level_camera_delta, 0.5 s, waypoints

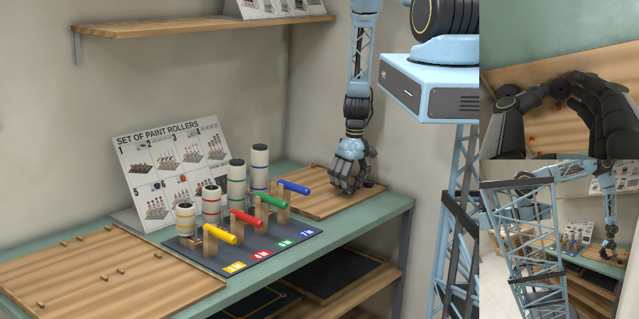R 391 707 1866, 0 100 0, -86 0 -51, 40, tips 0 -30 175, 30 28 177, 0 33 178, -30 28 177. Base. Camera 750, 0 32 95, 100 -1 0

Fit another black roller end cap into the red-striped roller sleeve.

R500491499500500500485t500503500i500499500m500493499r500499500 B500500500
